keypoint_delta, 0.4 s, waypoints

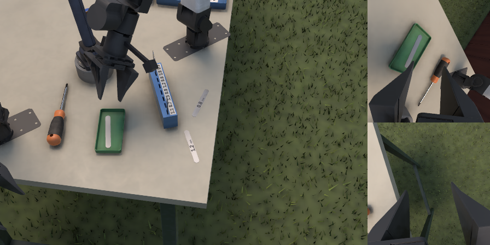R -342 855 436, 49 87 -10, -27 4 -96, 75. L -170 854 727, -34 79 -50, -77 -54 -33, 50. Camera 970, 0 80 60, 100 0 0

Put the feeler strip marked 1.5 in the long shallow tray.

L507475491503504500500504507
